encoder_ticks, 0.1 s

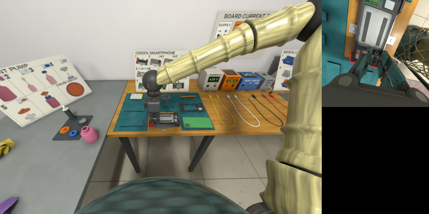R joints 130 26 60 127 -65 -63 -3, 521 7 872, 0 0 -100, -100 4 0, 25. Torso joints 466. Head -3 43. Camera 133 -5 1320, 73 -4 -68, -5 -100 0
3527,2346,2731,3493,1310,1334,2015,25,466,2014,2537

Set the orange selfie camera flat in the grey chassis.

3533,2355,2732,3492,1317,1327,2005,33,466,2014,2537
